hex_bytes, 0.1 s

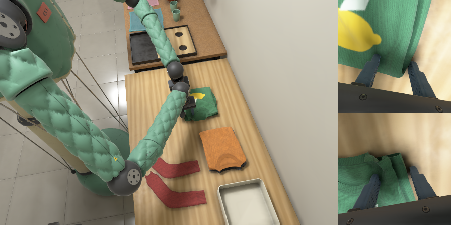R 30 1056 694, 13 99 3, -98 14 -15, 53. L 5 1056 833, 14 99 2, -98 14 -15, 50. Base. Camera 1073, -5 83 56, 100 6 0

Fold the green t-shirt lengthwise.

7FF80380780080080085C8008008008008008008B7800800800
